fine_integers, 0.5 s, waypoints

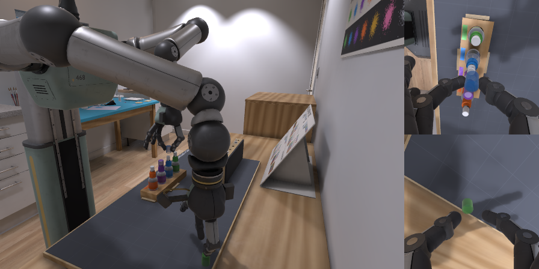R 669 -252 76, -4 5 -100, -65 76 6, 26, tips 0 -23 145, 23 102 129, 0 21 146, -23 101 131. L 419 28 160, -5 -1 -100, 100 2 -5, 13, tips 0 17 145, 23 -78 145, 0 -14 146, -23 -78 145. Base. Camera 815 -634 440, -36 89 -29, 92 38 2
66945,-25157,7552,10775,-29316,-918,2600,0,-2274,14493,2303,10240,12892,0,2096,14649,-2303,10055,13105,41883,2837,15968,-21811,-22193,575,1332,0,1672,14452,2303,-7796,14544,0,-1430,14610,-2303,-7789,14489,0,0,0

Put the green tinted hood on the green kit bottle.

67501,-25613,7328,10579,-29464,-815,2611,0,-2249,14442,2303,10237,12858,0,2173,14636,-2303,10353,12808,41792,2759,15750,-21952,-22095,603,0,0,954,14194,2303,-7786,14551,0,-240,14179,-2303,-7753,14505,-2,-8,-2
